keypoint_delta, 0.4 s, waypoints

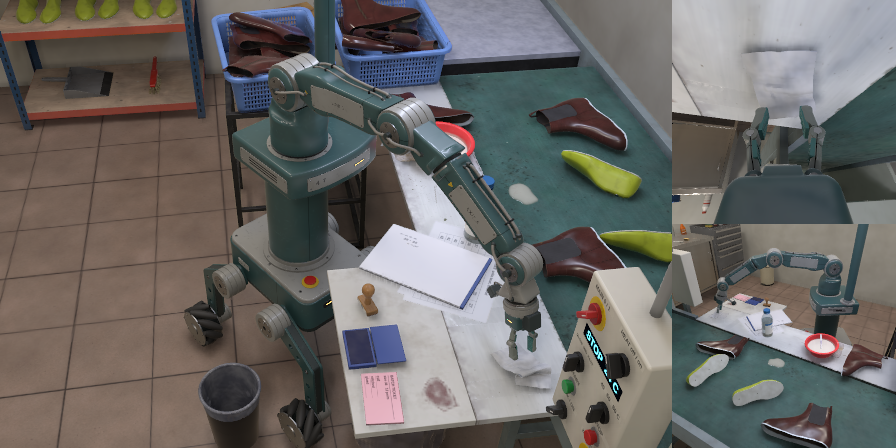R 386 1177 962, 14 95 -28, 88 1 47, 35. Base. Camera 1894, 0 66 76, 100 0 0

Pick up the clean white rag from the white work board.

R505525492501500499501500499 B500500500
